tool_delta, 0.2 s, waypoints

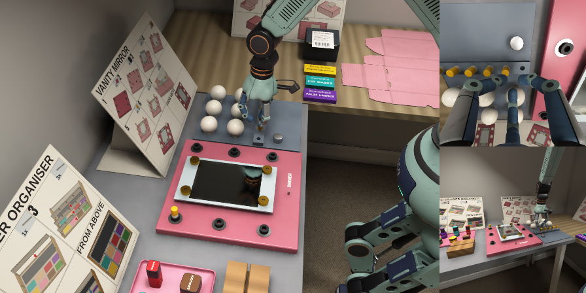R 111 767 933, -1 100 0, -65 0 -76, 22, tips 0 -19 146, 17 10 146, -16 10 146. Base. Camera 841, 0 68 73, 100 -1 0

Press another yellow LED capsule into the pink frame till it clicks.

R499483510501500500501t500500500i500500500m500500500 B500500500
